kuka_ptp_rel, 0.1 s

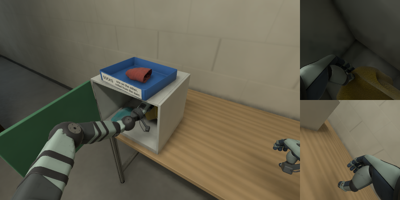R joints 156 49 13 117 25 16 -39, 545 -319 228, 25 -1 -97, 97 0 25, 45, tips 12 10 105, 18 68 105, 3 68 105, -11 69 102. L joints 90 32 43 62 -41 20 -71, 751 194 177, 79 -27 -55, -52 17 -84, 3, tips 7 -36 102, 18 -50 106, 3 -53 106, -11 -48 103. Torso joints 724. Base. Head 17 36. Camera 139 26 673, 77 24 -58, 30 -95 0

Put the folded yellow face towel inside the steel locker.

R: GRIP(45.2)
L: PTP_REL {A1 0.49, A2 0.87, A3 -0.64, A4 2.21, A5 -0.13, A6 0.93, A7 -0.93}
L: GRIP(0.0)
